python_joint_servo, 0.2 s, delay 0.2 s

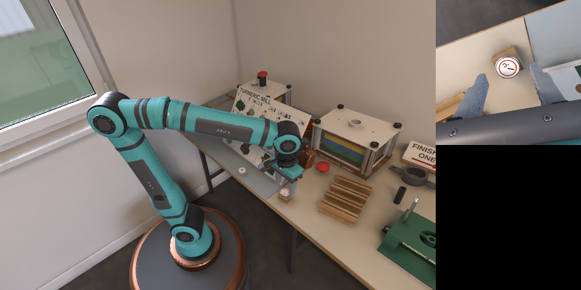R joints 37 -15 123 0 71 -37, 400 -257 72, 0 0 -100, 0 100 0, 58. Base. Camera -32 -697 754, 33 73 -60, 85 -51 -15
arm.servo_j([0.651, -0.263, 2.155, 0.004, 1.247, -0.649])
arm.gripper.move(0.058)
base.move(0.000, 0.000, 0.000)

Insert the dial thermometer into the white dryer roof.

arm.servo_j([0.652, -0.259, 2.168, 0.004, 1.229, -0.650])
